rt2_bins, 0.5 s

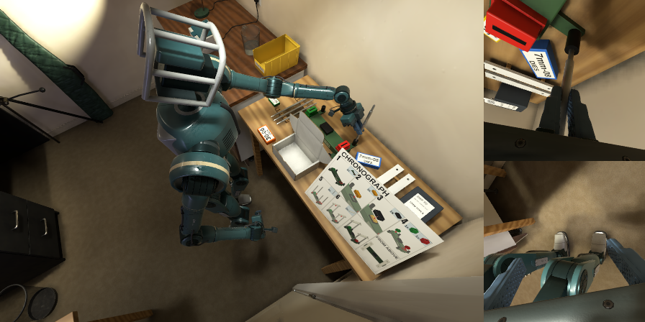R 203 -210 625, 12 43 -90, 12 -90 -41, 104. L 700 120 943, 49 -42 -76, 64 77 -1, 10. Base. Camera 260 -511 1896, -11 47 -87, 99 -1 -13

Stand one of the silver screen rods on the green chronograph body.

0 128 128 128 128 128 128 14 128 128 113 128 128 128 255 128 128 128
